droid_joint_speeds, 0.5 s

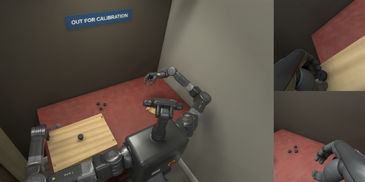R joints 70 67 -56 86 116 -59 7, 522 -293 1092, -10 64 -76, 96 25 9, 22, tips 15 28 125, 24 66 125, 6 66 126, -10 41 66, -21 39 60. L joints 70 85 -74 97 76 -49 18, 467 497 964, 0 0 -100, -100 -4 0, 20, tips 15 -22 124, 15 -72 125, 6 -43 74, -10 -40 66, -22 -39 60. Torso joints 319. Base. Camera -318 369 2026, 59 -41 -69, -49 -87 9

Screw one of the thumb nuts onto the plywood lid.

[0.00, 0.00, 0.00, 0.00, 0.00, 0.00, 0.00, 0.77, 0.000, 0.000, 0.000, 0.000, 0.000, 0.000, 0.000, 0.000, 0.000, 0.000, 0.000, 0.000, 0.000, 0.000, 0.000, 0.00, 0.00, 0.00, 0.00, 0.00, 0.00, 0.00, 0.88, 0.000, -0.012, 0.000, 0.000, 0.017, 0.000, 0.000, 0.000, 0.000, 0.000, 0.000, 0.000, 0.000, 0.000, 0.000, 0.000, 0.000, 0.000, 0.000]
